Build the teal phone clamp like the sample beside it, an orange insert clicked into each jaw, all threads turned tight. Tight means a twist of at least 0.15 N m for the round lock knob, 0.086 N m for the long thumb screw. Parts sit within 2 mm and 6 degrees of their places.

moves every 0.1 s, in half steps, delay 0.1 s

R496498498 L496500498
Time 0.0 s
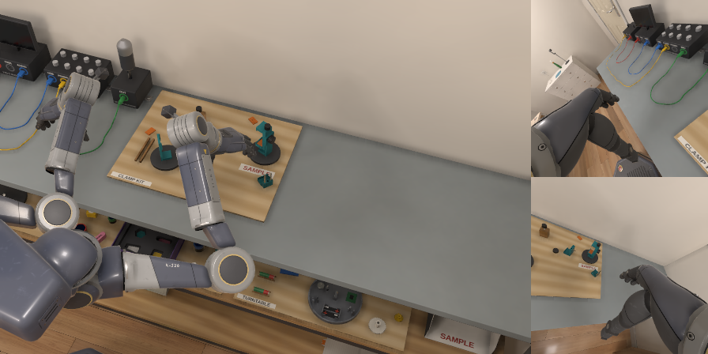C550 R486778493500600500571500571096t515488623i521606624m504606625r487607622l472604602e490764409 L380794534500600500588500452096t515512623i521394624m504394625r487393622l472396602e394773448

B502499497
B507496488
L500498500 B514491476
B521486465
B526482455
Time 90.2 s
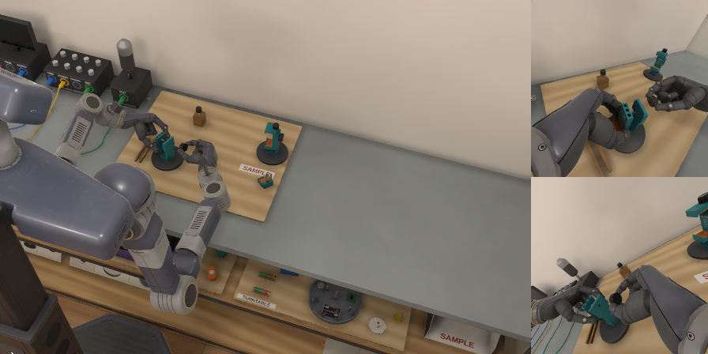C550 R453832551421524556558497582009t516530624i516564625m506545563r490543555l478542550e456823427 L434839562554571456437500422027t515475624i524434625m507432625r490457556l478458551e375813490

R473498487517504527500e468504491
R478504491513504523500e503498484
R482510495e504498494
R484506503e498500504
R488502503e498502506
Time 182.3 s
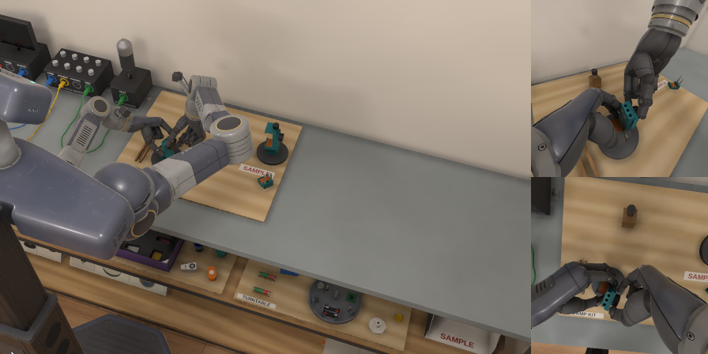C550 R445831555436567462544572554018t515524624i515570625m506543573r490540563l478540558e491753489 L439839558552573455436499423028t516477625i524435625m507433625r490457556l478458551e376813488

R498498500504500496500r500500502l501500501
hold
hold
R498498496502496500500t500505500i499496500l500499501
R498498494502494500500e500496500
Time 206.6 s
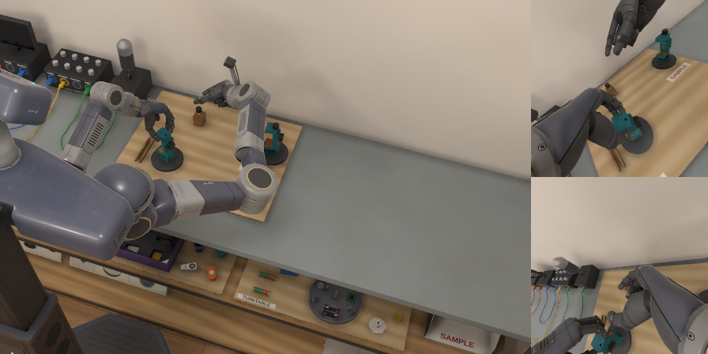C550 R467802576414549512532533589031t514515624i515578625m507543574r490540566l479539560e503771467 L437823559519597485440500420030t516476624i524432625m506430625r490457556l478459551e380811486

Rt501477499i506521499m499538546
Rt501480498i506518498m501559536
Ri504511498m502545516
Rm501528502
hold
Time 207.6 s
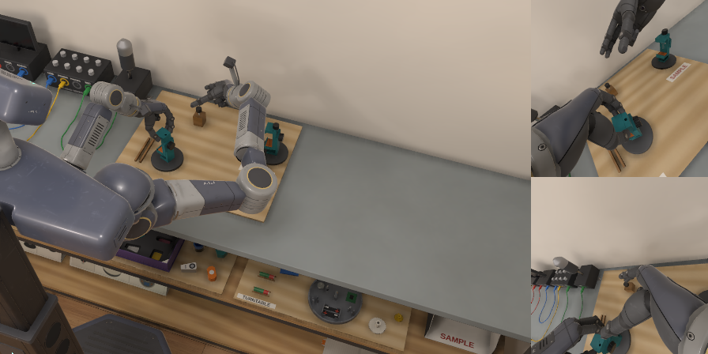C550 R467803576415551511531532590096t515491624i523602625m506604625r490540566l479539560e503771468 L438823559519597485440500420030t515476624i523432625m506430625r490457556l478459551e380811486

R487520525506478466500t500512500i500488500m500487500 Lt500502500i501497500m500497500
R485522529508474460500t500513500i500487500m500488500 L496496500t500503500i500496500m500496500
R483522529510474458500t500512500i500488500m500488500 L494482500t500507500i500493500m500493500r500501502l500501501
R483522527512476457500t500511500i500488500m500488500 L490468502i499494500r500500504l500501504
R483522527512476457500t500509500i500493500m500488500 L488456507500500498500r500501504l500501503
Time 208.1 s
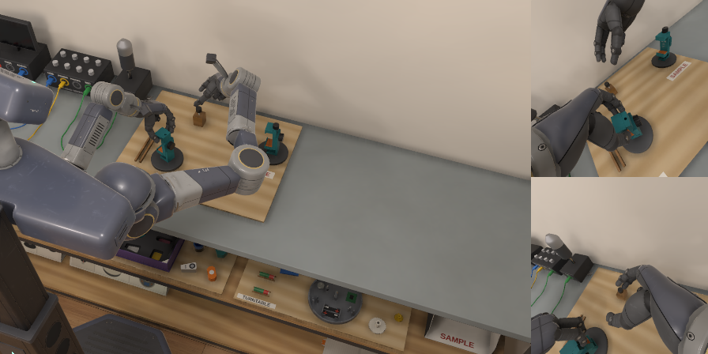C550 R465809583434575500520517596053t515514625i524580625m506584625r490540566l479539560e498767479 L437823559519597485440499420040t516481624i524426625m506425625r490457557l478459551e380811486

R483524527510474460500t500502500i500495500m500494500e470480543 L481450513494500490500t499501500i500498500l501501505
R483526529510474460500t500503500i500497500m500495500 L467456521483500477500i500499500r500503504l501501504
R483524529510476458500t500502499m500499500 L459478528475500467500r500502504l501501504e507482532
R481526527510476458500t500509498i500496499m500496499r500500498l500501498 L461508526472502463500
R481526525510474458500t500503500i500499500m500499500r499500500l500500499 L471536517472502463500r500500502
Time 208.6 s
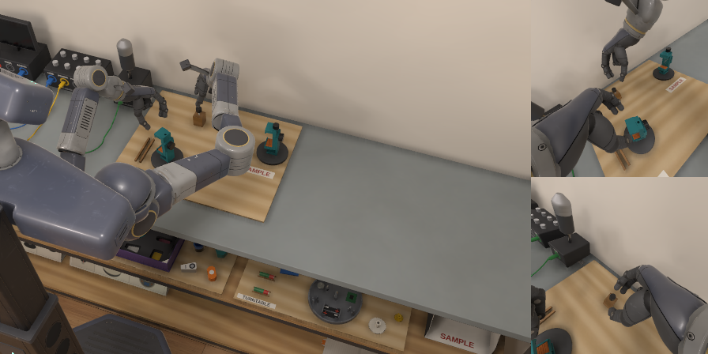C550 R462817591469595496499503600034t515522624i524571625m506572625r490540566l479539560e490762489 L431813563533591474440499420048t515485624i524422625m506422625r490460563l479461558e383807492

R483528525510474460500t500507499i500496499m500496499r500500499l500500499 L482560509472500463500r500500502
R487530519509482470500t500496501i500501501m501500501r500500501l500500501 L498572498474500465500
R492530506505492484500 L513580485479500469500
R498520500 L521566479485500479500
R500508498 L519538481
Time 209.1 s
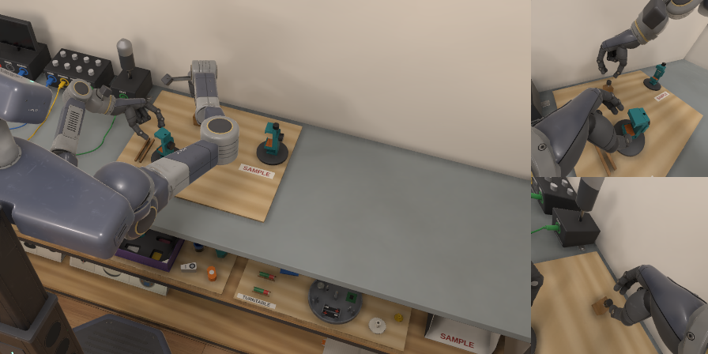C550 R460826597500600501481499598030t515525624i524570626m507570625r490540566l479539559e483762496 L430829564560565453439500421048t515485624i524422625m506422625r490460566l479461559e378810493

L511514487
L504504494500498500500
hold
hold
R500514498
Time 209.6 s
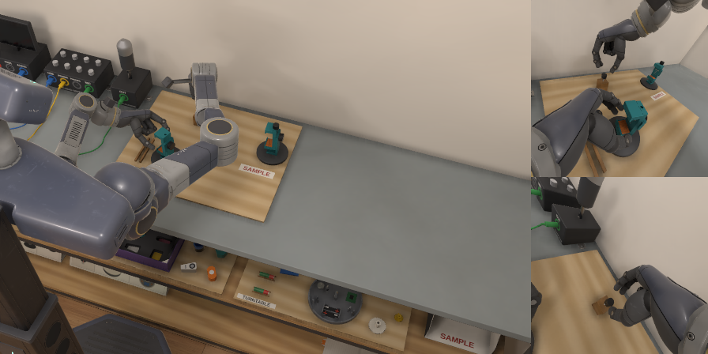C550 R460827597500600501481499598032t515523624i524570626m507570626r490540566l479539559e482763496 L433834562563561452439500421048t515485624i524422625m506422625r490460566l479461559e377812490

R500532498
R500536498
R498528498500498500500e486512507
R498514496
hold
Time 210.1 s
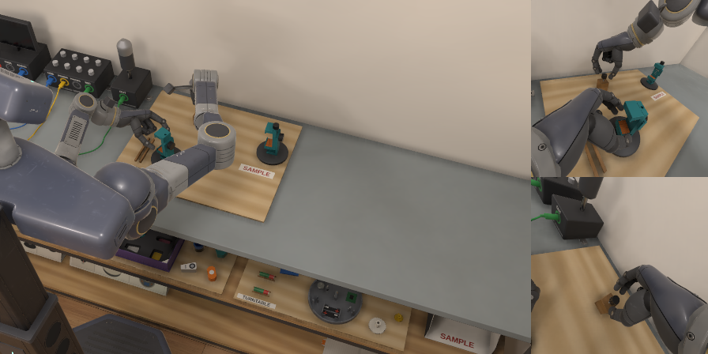C550 R461834598500600501480499598032t515523624i524570626m507570626r490540566l479539559e480767496 L433834562562561452439500421048t515485624i524422625m506422625r490460566l479461559e377812490

hold
R500498498
hold
hold
Rt500505500i500494500m500495500
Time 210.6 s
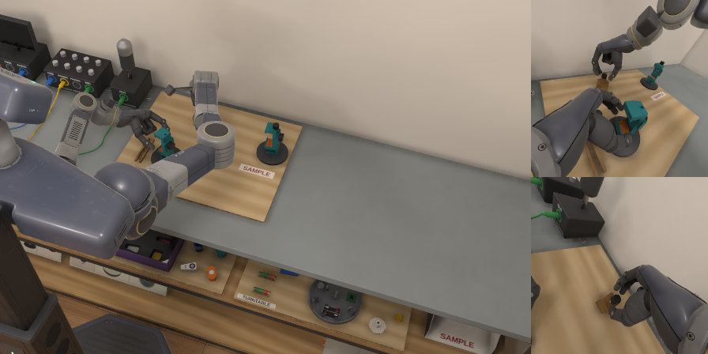C550 R461835597500600501480499598032t515523624i524570626m507570626r490540566l479539559e480767496 L433834562562561452439500421048t515485624i524422625m506422625r490460566l479461559e377812490

Rt500506500m500494500
Ri500493500m500494500
Rt500505500i500493500m500494500
Rt500504500i500493500m500494500
Rt500504500i500493500m500494500
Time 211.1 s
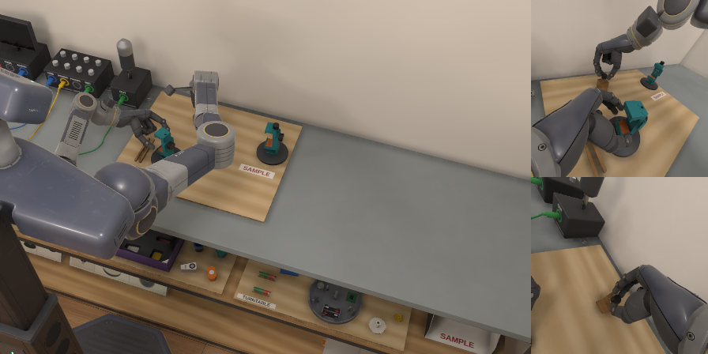C550 R461835597500600501480499598016t516530625i524561626m507562626r490540566l479539559e480767496 L433834562562561452439500421048t515485624i524422625m506422625r490460566l479461559e377812490

Rt499500499i500493499m500499499
Rt500504499i499497499m499498499
Rt501511497i499497498m499495498r500500498l500500499
Rt502513497i499497498r500500497l501500497
Ri499495498m500495498r500500497
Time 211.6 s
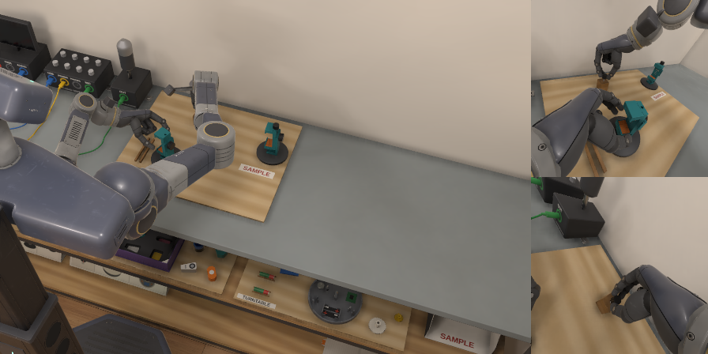C550 R461835598500600501480499598012t515531624i524557626m506559626r490540565l478539559e480767496 L433834562562561452439500421048t515485624i524422625m506422625r490460566l479461559e377812490

Rm500494497r500500497l501501497
Ri499494498r500500497
Rt501511497r500500497l500500498
Rt501512497r500500497l500500498
Rl500500498
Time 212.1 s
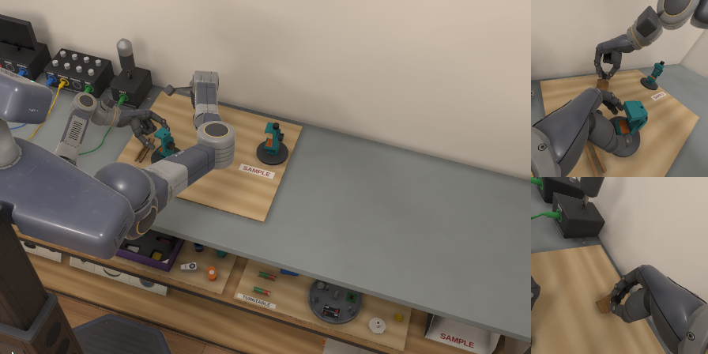C550 R461835597500600501480499598011t515532624i524557625m506559625r490540560l479540555e480767496 L433834562562561452439500421048t515485624i524422625m506422625r490460566l479461559e377812490

Ri498494498r500501498l500501498
R498498496t501512496r500501498l500501498
Rt501513496
Rm500493497r499501499l500501499
Ri499493498
Rt501513496r500501499
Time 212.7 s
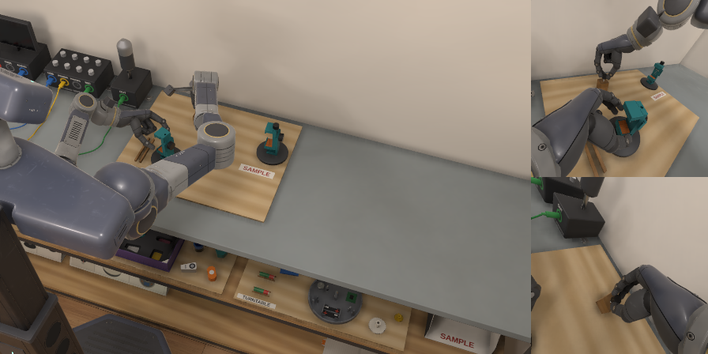C550 R461835597500600501480499598011t515532624i524557626m506559625r490541557l478541552e480767496 L433834562562561452439500421048t515485624i524422625m506422625r490460566l479461559e377812490

Rm499493497r500502499
Rt501514496 L504506494
Ri498493497 L515516485
Rm500492497 L521520481e505500488
Rt502515495 L519520481
